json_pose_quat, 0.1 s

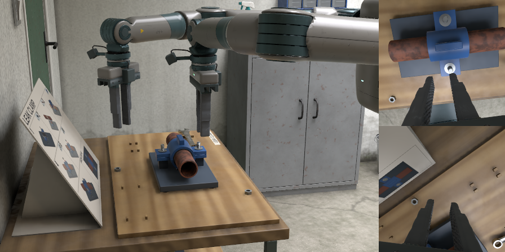R 778 -256 932, -1 0 -100, -73 -68 1, 30. L 577 -104 938, 0 0 -100, -2 -100 0, 29. Base. Camera 918 1166 1342, -22 -93 -29, -97 23 -1
{"right": {"position": [0.778, -0.256, 0.932], "rotation": [0.003, 0.918, -0.397, -0.005], "gripper": 0.030}, "left": {"position": [0.577, -0.104, 0.938], "rotation": [0.002, 1.000, -0.012, 0.001], "gripper": 0.029}, "base": [0.000, 0.000, 0.000]}

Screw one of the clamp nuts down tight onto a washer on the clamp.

{"right": {"position": [0.798, -0.200, 0.895], "rotation": [0.002, 0.918, -0.397, -0.002]}, "left": {"position": [0.549, -0.042, 0.959], "rotation": [0.001, 1.000, 0.019, 0.001]}}
